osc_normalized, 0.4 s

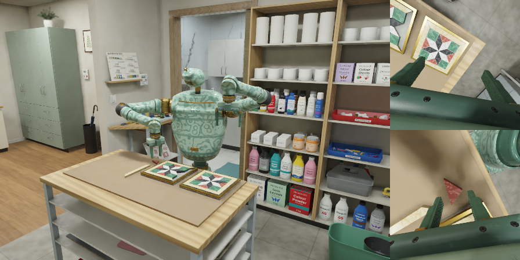R 342 -205 942, 0 1 -100, -78 63 1, 48. L 481 285 1218, 0 0 -100, 0 100 0, 110. Base. Camera 1872 508 1555, -93 -27 -26, -28 96 0

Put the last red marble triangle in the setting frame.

[-0.002, 0.002, -0.146, -0.011, 0.000, -0.002, 0.13, 0.000, 0.000, 0.000, 0.000, 0.000, 0.000, -1.00, 0.000, 0.000, 0.000]
